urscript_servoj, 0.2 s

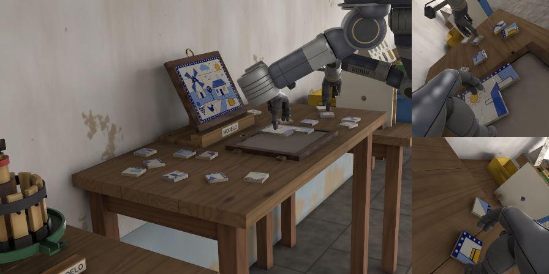R joints 82 35 -82 103 1 -91 67, 434 -421 46, 1 -1 -100, 45 -89 1, 68, tips 15 5 124, 23 88 125, 6 89 125, -10 40 66, -21 39 60. L joints 26 63 -91 82 91 -49 -42, 455 -53 61, 1 -12 -99, -5 99 -12, 67, tips 15 -6 124, 24 -88 125, 6 -89 126, -10 -40 66, -21 -40 59. Torso joints 636. Base. Camera -366 1534 522, 56 -78 -27, -82 -57 -5
servoj([1.4235, 0.6123, -1.4272, 1.7909, 0.0111, -1.5933, 1.1743]) # right
rq_move(74) # right
set_thumb([0.015, 0.005, 0.124]) # right
set_index([0.023, 0.088, 0.125]) # right
set_middle([0.006, 0.089, 0.125]) # right
set_ring([-0.010, 0.040, 0.066]) # right
set_little([-0.021, 0.039, 0.060]) # right
servoj([0.4582, 1.0966, -1.5885, 1.4225, 1.5864, -0.8563, -0.7342]) # left
rq_move(76) # left
set_thumb([0.015, -0.006, 0.124]) # left
set_index([0.024, -0.088, 0.125]) # left
set_middle([0.006, -0.089, 0.126]) # left
set_ring([-0.010, -0.040, 0.066]) # left
set_little([-0.021, -0.040, 0.059]) # left
set_torso([0.636])
set_base([0.000, 0.000, 0.0000])

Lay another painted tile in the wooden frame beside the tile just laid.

servoj([1.4217, 0.6138, -1.4254, 1.7932, 0.0122, -1.5968, 1.1741]) # right
set_little([-0.021, 0.039, 0.059]) # right
servoj([0.5466, 1.1821, -1.6586, 1.5018, 1.4935, -0.8745, -0.5244]) # left
rq_move(74) # left
set_torso([0.635])
